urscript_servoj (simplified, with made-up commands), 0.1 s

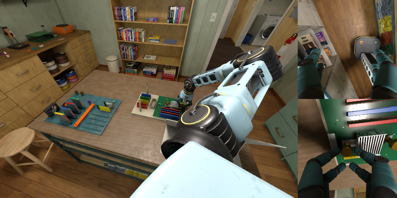R joints 47 112 -94 92 -82 36 145, 221 -672 73, 11 -18 -98, 97 25 6, 29, tips 19 -23 131, 19 22 131, -19 12 128, -19 -11 128. L joints 99 104 -96 139 -90 93 -55, 300 357 231, 0 0 -100, 0 -100 0, 112, tips 19 66 131, 19 -66 131, -19 -66 131, -19 66 131. Torso joints 755. Base. Head -55 44. Camera 98 -68 659, 41 -59 -70, -82 -57 0
right: servoj([0.8167, 1.9567, -1.6468, 1.6048, -1.4242, 0.6250, 2.5378])
right: rq_move(189)
right: set_thumb([0.019, -0.023, 0.131])
right: set_index([0.019, 0.022, 0.131])
right: set_middle([-0.019, 0.012, 0.128])
right: set_ring([-0.019, -0.011, 0.128])
left: servoj([1.7223, 1.8091, -1.6761, 2.4217, -1.5655, 1.6229, -0.9564])
left: rq_move(0)
left: set_thumb([0.019, 0.066, 0.131])
left: set_index([0.019, -0.066, 0.131])
left: set_middle([-0.019, -0.066, 0.131])
left: set_ring([-0.019, 0.066, 0.131])
set_torso([0.755])
set_base([0.000, 0.000, 0.0000])
set_head([-0.9582, 0.7686])

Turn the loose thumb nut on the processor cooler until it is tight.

right: servoj([0.8173, 1.9569, -1.6461, 1.6055, -1.4258, 0.6269, 2.5208])
right: set_index([0.019, 0.023, 0.131])
right: set_middle([-0.019, 0.021, 0.131])
right: set_ring([-0.019, -0.021, 0.131])
set_base([0.000, 0.000, -0.0002])
